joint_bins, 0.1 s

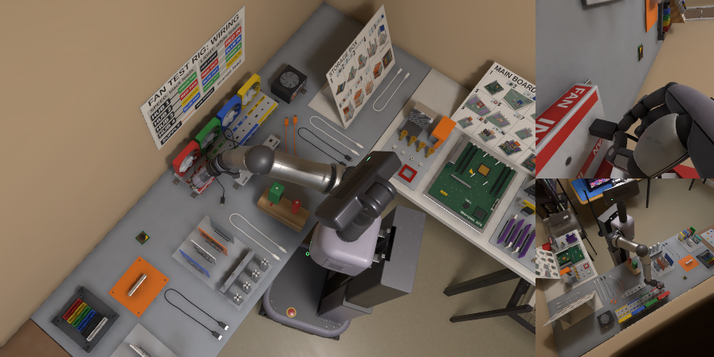R joints 107 -7 -16 87 -52 47 -13, 596 -142 855, 55 -18 -82, 34 94 2, 0, tips 14 31 90, 16 45 91, 6 37 58, -8 34 52. Torso joints 826. Base. Camera 221 376 2443, 7 -36 -93, -95 -30 5

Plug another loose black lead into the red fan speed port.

126 129 128 127 129 130 127 0 128 127 129 128 129 128 128 128 127 128 128 127 128 128 128 128
